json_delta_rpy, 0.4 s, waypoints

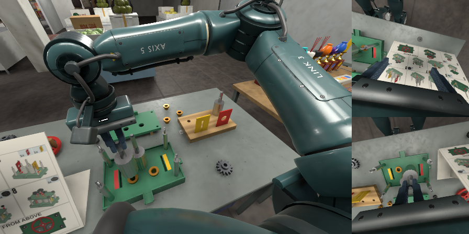R 350 32 1039, 0 -1 -100, -9 100 -1, 13. L 301 301 1070, 0 1 -100, 0 100 1, 110. Base. Head -21 41. Camera 109 -30 1313, 70 -26 -66, -35 -94 0

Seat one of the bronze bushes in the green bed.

{"right": {"position": {"x": 9.1, "y": 5.2, "z": -24.0}, "rotation": {"roll": 0.0, "pitch": 0.1, "yaw": 0.0}, "grip": 0.00}, "left": {"position": {"x": -0.9, "y": 0.1, "z": 0.1}}, "base": {"forward": -0.1, "left": 0.0, "turn_left": 0.0}}
